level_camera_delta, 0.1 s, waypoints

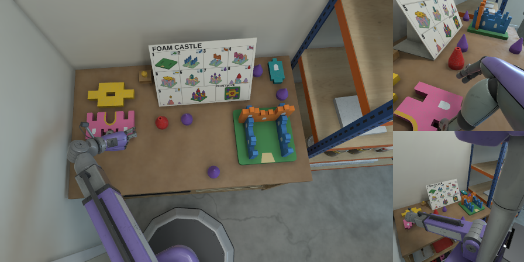R -316 1111 323, -3 86 52, 100 0 5, 79, tips 15 0 122, 24 94 122, 6 95 123, -8 31 78, -18 32 70. Base. Camera 2004, 0 96 28, 100 0 0

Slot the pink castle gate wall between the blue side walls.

R500506500500500500501t500500500i500501500m500501500r500500500l500500501 B501500500
